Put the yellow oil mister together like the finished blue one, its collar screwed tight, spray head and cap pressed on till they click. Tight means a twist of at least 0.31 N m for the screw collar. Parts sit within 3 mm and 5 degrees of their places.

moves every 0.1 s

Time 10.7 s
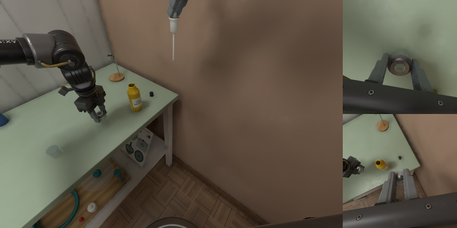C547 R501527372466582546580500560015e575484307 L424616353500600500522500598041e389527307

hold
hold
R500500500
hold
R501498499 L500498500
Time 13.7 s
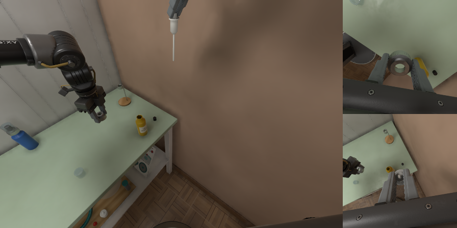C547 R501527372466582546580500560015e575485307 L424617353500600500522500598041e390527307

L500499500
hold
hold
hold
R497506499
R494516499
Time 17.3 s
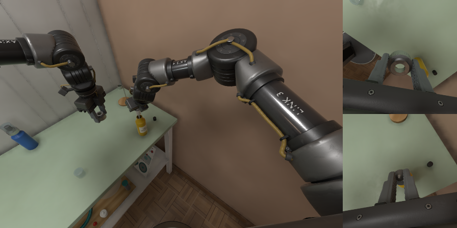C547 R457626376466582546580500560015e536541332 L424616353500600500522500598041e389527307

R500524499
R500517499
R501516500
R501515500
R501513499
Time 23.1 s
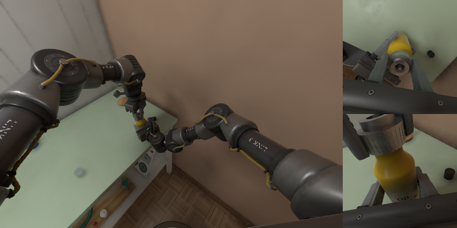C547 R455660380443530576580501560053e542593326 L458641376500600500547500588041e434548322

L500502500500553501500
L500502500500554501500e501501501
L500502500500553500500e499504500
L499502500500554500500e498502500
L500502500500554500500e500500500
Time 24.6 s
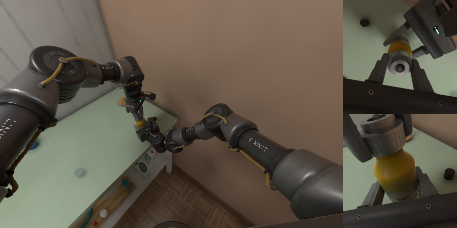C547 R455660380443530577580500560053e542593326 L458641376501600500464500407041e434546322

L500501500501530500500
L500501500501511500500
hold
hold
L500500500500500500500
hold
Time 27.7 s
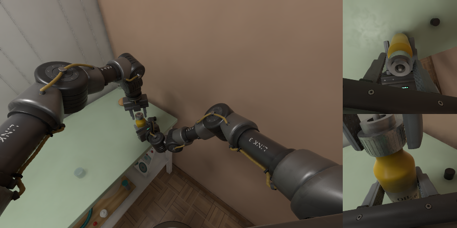C547 R455660380443531576580500560053e542593326 L458642376500600500593500536051e434555322

L500500500499447500500e502499501
Re500500500 L500500499499447500500
L500499500500447500500e500501501
L500500500500447500500e500500500
L500501499500447500500e499500500
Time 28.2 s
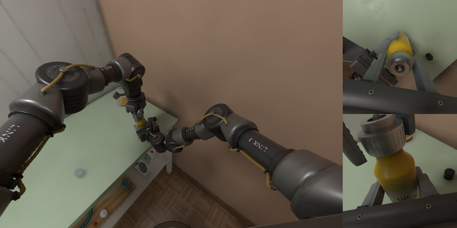C547 R455660380443531576580500560053e542593326 L458642376500600500519500598051e434555322

L500499499500447500500e498500501
L500499500500448500500e499499501
L500500500500448499500e498499501
Re501500501 L500500500500447499500e499501500
L499500500499447500500e501500500
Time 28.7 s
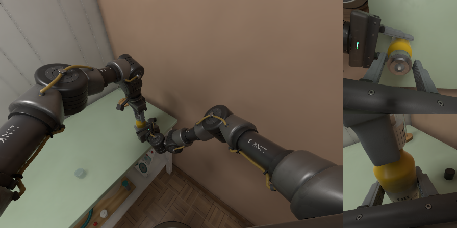C547 R455661380443531576580500560053e542593325 L458642376501600500427500568051e433555322

L500500499499447500500e500501500
L501499500500447500500e498498501
L501501499500462500500
L500500500500483500500
hold
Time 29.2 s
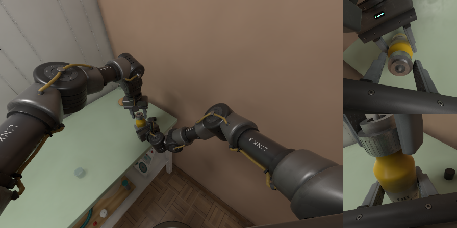C547 R455660380443531576580500560053e542593326 L458642375501600500400501501051e433555322

L500500500500500500460
L500500499500500500460
L500499499500500500460
L500499500500500500460
L500499500500501500490
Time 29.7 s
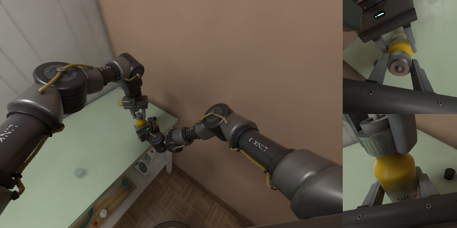C547 R455660380443531576580500560053e542593326 L458642375501600500400501499041e433555322

L501499500500514500490
L500500500500536500490e501490500
L500500500500549500500
L500500500501553500500
L500500500501553500500
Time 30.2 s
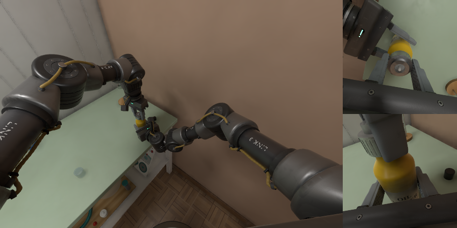C547 R455659380443531576580500560053e542592326 L458641376501600500421501561041e433550322

L500500500500553500500
L500500500500553500500e502496501
L500500500501553500500e500499499
L500500500501552500500e498501501
L500500500500552500500e501501501
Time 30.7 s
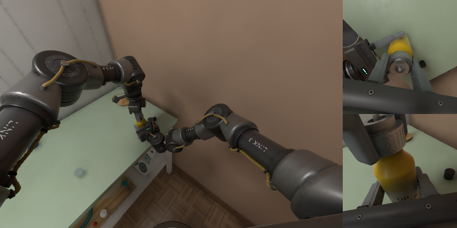C547 R455660380443530576580500560053e542593326 L458642375500600500509500600041e434549322

L500500500500553500500e501501501
L501500500501553500500e498501500
L500500500501553500500
L500500500500553500500e500499501
L500500500500553500500e499503501
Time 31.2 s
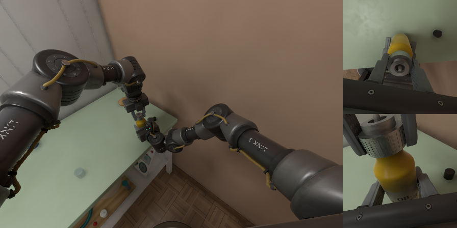C547 R455660380443530577580500560053e542593326 L458642376500600500589500545041e435548322

L500500500500553500500e499501501
L500500500500553499500e498499500
L500500500500553499500e497499501
L500500500501553500500e497500500
L500500500500553500500e499500501
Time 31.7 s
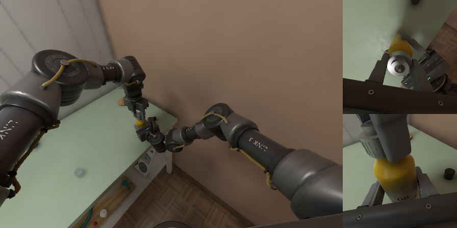C547 R455660380443531577580500559053e542593326 L458642376499600500585501448041e434548322

L500500500500553500500e498499501
L500500500500553500500e498499501
L500500500500553500500e498501501
L500500500500553500500
L500500500500553500500e500495500
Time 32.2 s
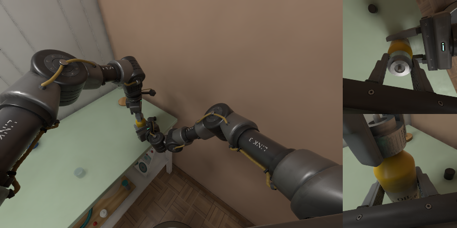C547 R455660380443531576580500560053e542592326 L458642376500600501502501400041e434548322

L500500500500553500500
L500500500500539500500
L500500500500517500500
hold
hold
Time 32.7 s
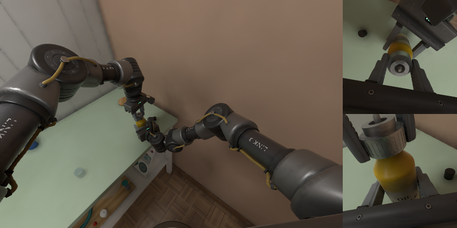C547 R455660380443531576580500560053e542592326 L458642376500600501448501414041e435545322

L500499500500500500510
hold
hold
hold
L500500500500495500500
L500500500500475500500
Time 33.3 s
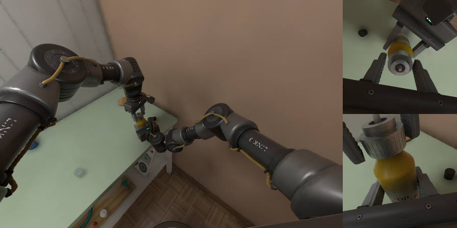C547 R455660380443530576580500560053e542592326 L458642376500600501451501413051e435545322

L500500500500456499500
L500500499500448499500
L500500499500447500500
L500500500500447500500
L501500500500447500500
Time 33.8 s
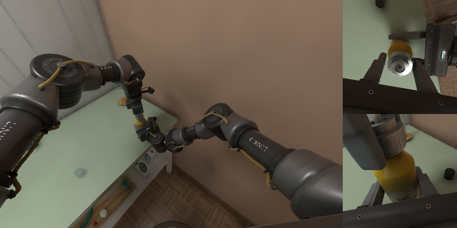C547 R455660380443531576580500560053e542592326 L458642376500600501541501409051e433551322

L500500499499448500500
L500500500500448500500
L500501500500447500500e501504500
L500500500500447500500
L500499499500447500500e500498500
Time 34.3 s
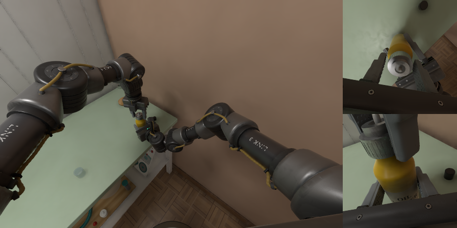C547 R455659380443531576580500560053e543592326 L458642376500600501599500487051e434555322

L500500499500448499500
L500500500500448499500e500500501
L500500500499447500500e502499500
Re501500501 L500499500500447500500e502499500
L501500499500447500500e500501501
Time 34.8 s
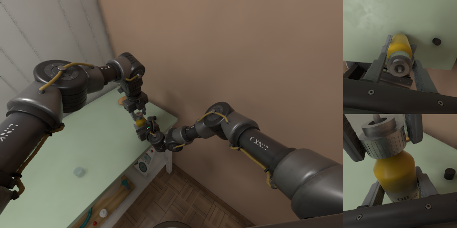C547 R455659380443531576580500560053e543592326 L458641376500600500564500577051e433554322

L500499500500448500500e501498500
L500501499499448500500e501500500
Re500499501 L500499500500447500500e500500500
L500499500500447500500e501502500
L499500500500447499500e499499501
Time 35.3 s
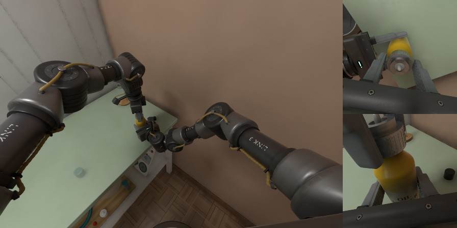C547 R455660380443530576580500560053e542592326 L458642376500600500469500595051e434555322

L500502499500447499500e498500501
L500500500500447500500e501499501
L500500500499447500500
L501499500500447499500e498501501
L500500499500453500500e498497501
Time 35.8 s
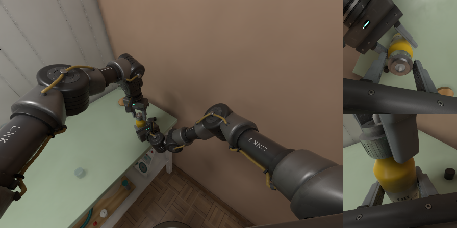C547 R454661380443531576580501560053e542593325 L458643376501600500403501524051e433556322

L499499499500473500500
L500500499500491500500
hold
L501500500500500500460
L501500500500500499460
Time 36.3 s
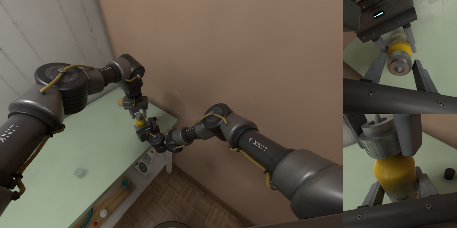C547 R455660380443531576580500560053e542593326 L458642375500600500400500499051e433555322

L500500500500500499460
L500500500500501500460
L500500500500501500490
L500500500500500500490
L500500500500505500490
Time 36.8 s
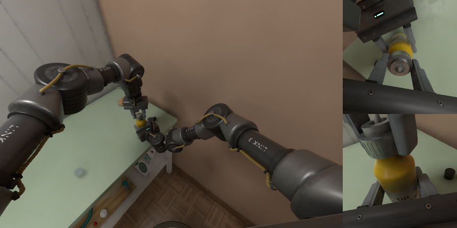C547 R455660380443531576580500560053e542593326 L458642376501600500400501500041e433555322

L500500500500524501500
L500500500500544501500
L500500500500552500500e501487501
L500500500500553500500
L500500500501553501500
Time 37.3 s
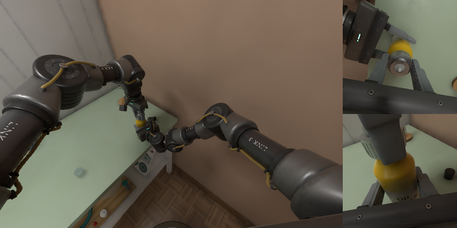C547 R455660380443531576580500559053e542592326 L458642376501600500421501561041e434550322

L500500500501553501500
L500500500501553501500e500498500
L500500500501553501500e499502501
L499500500501552500500e500501500
Re502500499 L499500500501553500500e500500500
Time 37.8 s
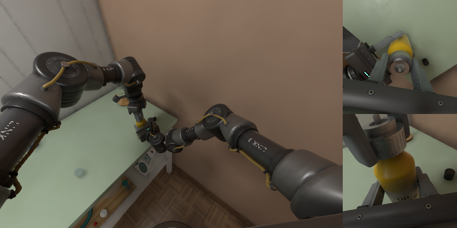C547 R455661380443530576580500560053e541594325 L458644375500600500519500598041e434551322

L500500500501553500500e498499500
L501500500501553500500e497500500
L500500502501553500500e498499500
L500500501501553500500e498499500
L500500501501553500500e499499500
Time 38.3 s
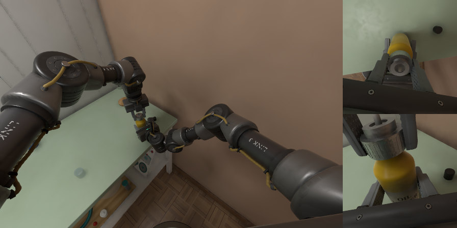C547 R455660380443531576580500560053e542593325 L458643375500600500593500536041e435549322

L500500500501553500500e497500500
L500500500501553500500e496500500
L500500501500553500500e498500501
L500500501500553500500e499499501
L500500500501553500500e497501499
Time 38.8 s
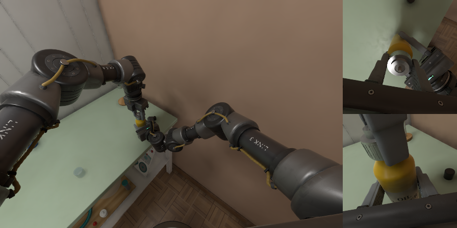C547 R455659380443531576580500559053e543592326 L458642376500600500580501440041e435548322

L500500500501553499500e496501499
Re499499500 L500500500500553499500
L500500500500553500500e500499500
L501500500500553500500e500499500
L500500501500553500500
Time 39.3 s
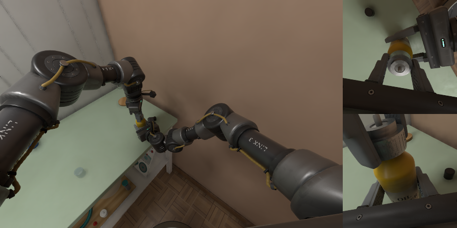C547 R455660380443531576580500559053e542592326 L458643376500600501492501400041e434548322

L500500500500548500500
L500500499500528500500
L500500500500510500500
hold
hold
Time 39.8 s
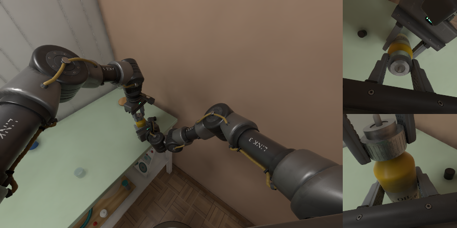C547 R455660380443531576580501560053e542592326 L458643376501600500448500415041e435546322

L500500500500499500510
hold
hold
hold
L500500500500495500500
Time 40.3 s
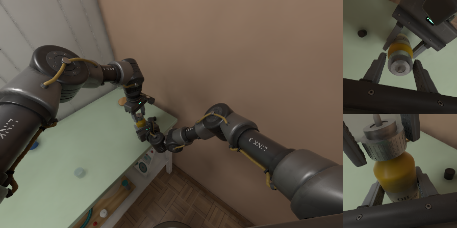C547 R455660380443531576580500560053e542592326 L458643376501600500449500414051e435546322

L500500500500476500500
L500500499500458500500
L500500499500450500500
L500499500500449500500
L500500499500449500500
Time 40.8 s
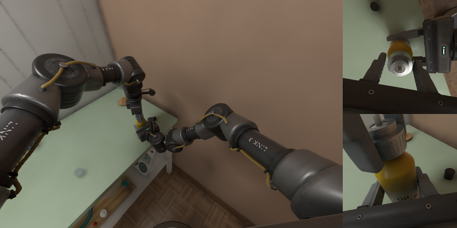C547 R455660380443531576580500560053e542592326 L458643376500600501529501404051e434550322

L500500500500449500500
L500500500499449500500
L500500500499448500500
L501500499500449500500e500506501
L500500500500449500500e499500500
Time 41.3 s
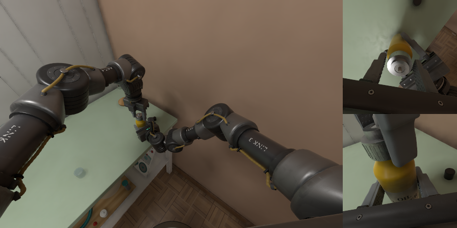C547 R455660380443531576580500560053e542592326 L458643375500600500596500471051e434556322

L500500500500449500500
L500499499500449500500e499500501
L500499500500449500500e500497501
L500500500500449500500e501500501
L500500499499449500500e501501500
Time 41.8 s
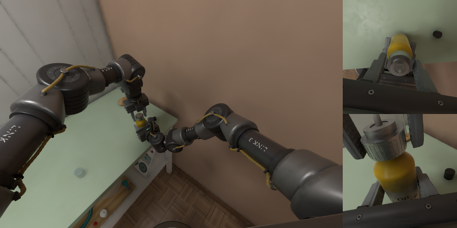C547 R455660380443531576580500560053e542592326 L458643376500600500577500563051e434555322

L500500500499448499500e500500500
L501500500500449500500e500498500
L500499500500449500500
L500500499500449500500e499501501
L499500500500449500500e498498499
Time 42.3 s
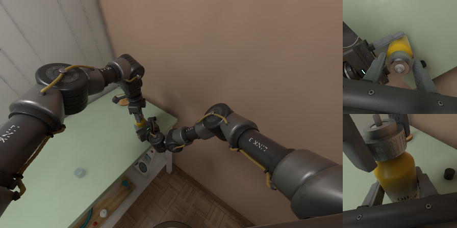C547 R455660380443531576580500560053e542593326 L458643376501600500491500600051e434556322

L501500500500449500500e500498500
L500500499499448500500
L500499499499449499500e498500500
L500500499500448499500
L500499500500448500500e499500500
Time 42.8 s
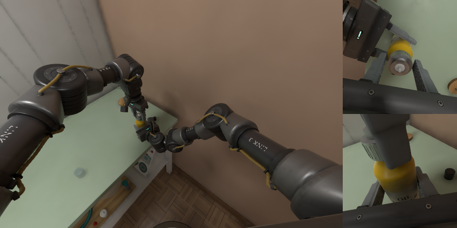C547 R455660380443531576580500560053e542592326 L458643375501600501412501547051e433556322

L500501500499449500500e503498499
L500499501500449500500
L501500500500454500500
L500500500500473500500
L500500499500492500500
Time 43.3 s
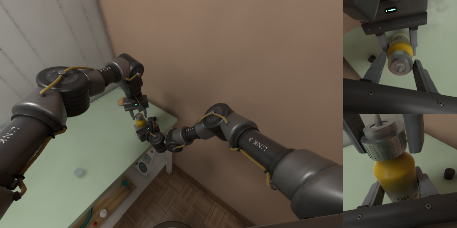C547 R455660380443531576580500560053e542592326 L458643376500600501403501476051e433557322

L500500499
L500500500500500500460
L500500500500500500460
L500500500500500500460
L500500500500500500460
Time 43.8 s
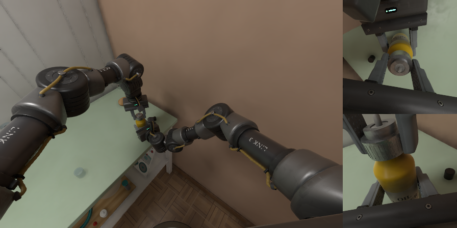C547 R455660380443531576580500560053e542592326 L458643376501600501403501476041e433558322

L500500500500500500490
L500500500500500500490
L500500500500505500490
L500500500500525500500
L500500500500545500500e499489500
L500500500500552500500
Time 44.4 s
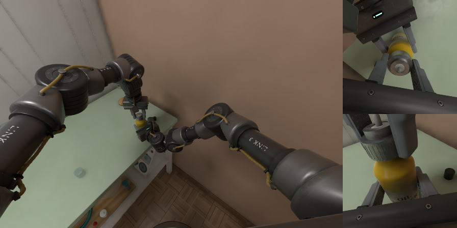C547 R455659380443531576580500559053e543592326 L458642376501600500401501512041e433555322

L500500500501553500500
L500500500501553500500
L500500500501554500500
L500500500500553500500
L500500500500553501500
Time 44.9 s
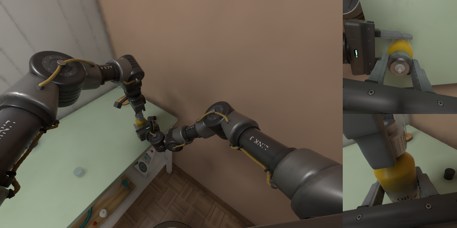C547 R455658380443531576580500560053e543591327 L458641376501600500458501591041e434548322

L500500500501553500500e501497499
L500500500501554500500e499501501
L499500500501554500500e499503500
L500500500501553500500
L500500500501553500500e499500500
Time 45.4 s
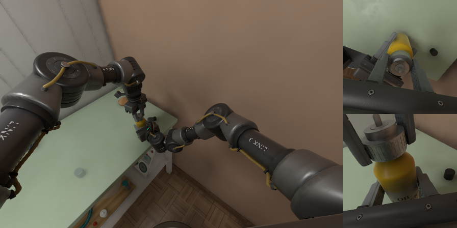C547 R455660380443530577580500560053e542592326 L458643375501600499546500589041e435549322

L500500500501554500500
L500500501501553500500e500500499
L500500501501553500500e499501501
L500500500501553500500e497500501
L500500500501553499500e496501499
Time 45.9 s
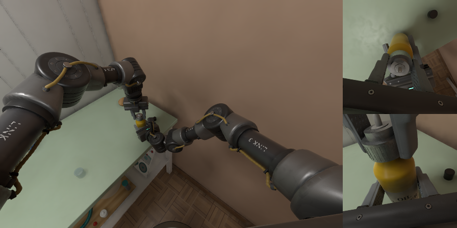C547 R455660380443530577580500560053e542593326 L458643375500600500600500497041e435550322

L500500500501553499500
L501500500501550499500e497499499
L501500500500536500500
L500500500500522500500e500502499
L500500500500516499500
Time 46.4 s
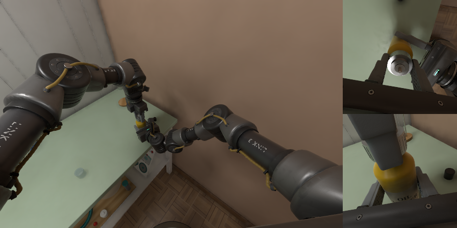C547 R455660380443531576580500559053e542593326 L458644375499600500570501428041e435550322

L500500500500516499500
L500500500500516499500e498499500
L501500500500516500500
R500500500500500500500 L500500500500499500500
hold
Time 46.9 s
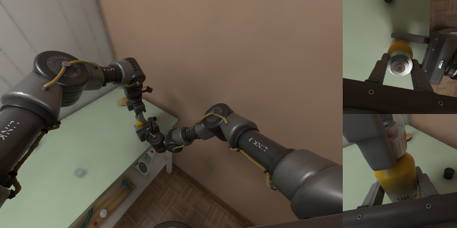C547 R455660380444531577581500559053e542592326 L458643376500600500554500416041e434549322

hold
hold
hold
L500500500500506500500
L500500500500511500500
L500500500500509500500e499502501
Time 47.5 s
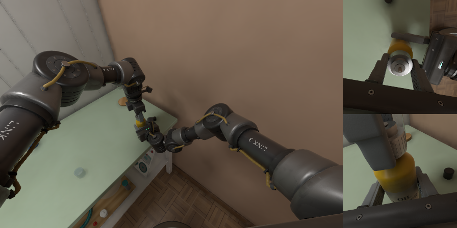C547 R455660380445531577581500558053e542593326 L458643376500600500550500413041e434549322

hold
hold
hold
R500500499500498500519 L500500500500502500514
hold
hold
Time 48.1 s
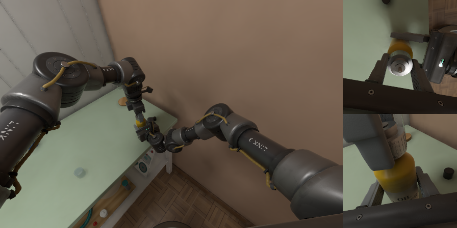C547 R455660380444531577581500558055e542593326 L458643376500600500547500412041e434549322

R500499500
hold
hold
R502500497498500499518
R505499493495500496500e512497505
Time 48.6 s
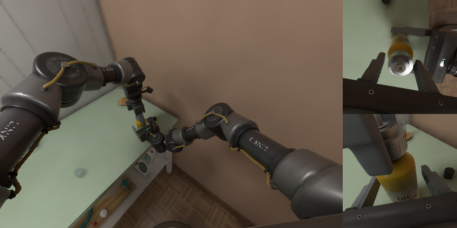C547 R455660379444532576581501559086e543592326 L458643376500600500546500411055e434549322

R509498488491500493500e523494507 L500496499500500500518
R513497482487500491500e525488510 L501489499
R515495479486500490500 L500477500501498500500
R515492479486500490500 L499464499502494501500
R513481483489500491500 L497453498503489501500
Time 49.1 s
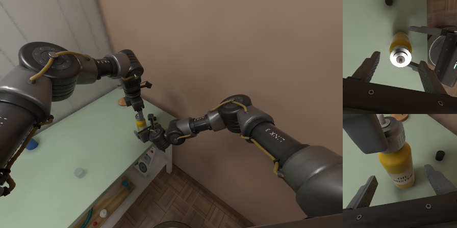C547 R462658370451557566581501559090e555586331 L458634375500600502550502413073e431542321

R511463490493501495500 L495450495504484501500
R510451498496502497500 L488454489506479500500
R509447506497502498500 L479462480507475499500
R509450515497503498500 L470476472508475499500
R510456526497503498500 L466494467508477499500e448485481
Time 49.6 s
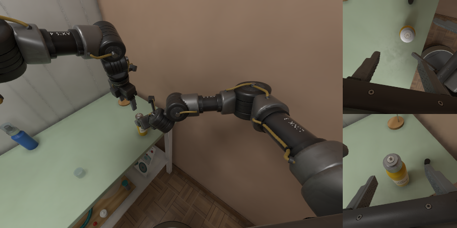C547 R467633370456565562582501557090e562574335 L449612367497599514579511440073e410527316

R512464538498503498500 L464508465506479498500e451493481
R513475546498503498500 L466518465505482498500e454506483
R512496546497502499500 L469523466505484498500e458514484
R511521541496503498500 L468525466505485498500e459515482
R507540528497503498465 L467524467505486498500e464515482
